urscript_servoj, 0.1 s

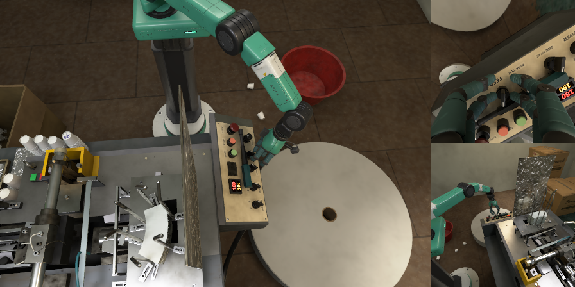R joints -38 80 44 -22 67 78, 607 320 870, 11 -36 -93, 86 -43 27, 24, tips 18 -20 146, 18 20 147, -18 19 146, -18 -19 146. Torso joints 914. Camera 983 120 1832, -42 4 -91, 9 100 1
servoj([-0.6684, 1.3882, 0.7614, -0.3898, 1.1656, 1.3549])
rq_move(207)
set_thumb([0.018, -0.020, 0.146])
set_index([0.018, 0.020, 0.147])
set_middle([-0.018, 0.019, 0.146])
set_ring([-0.018, -0.019, 0.146])
set_torso([0.914])

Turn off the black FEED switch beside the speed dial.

servoj([-0.6686, 1.3880, 0.7621, -0.3902, 1.1644, 1.3547])
set_index([0.018, 0.020, 0.146])
set_middle([-0.018, 0.020, 0.146])
set_ring([-0.018, -0.020, 0.146])
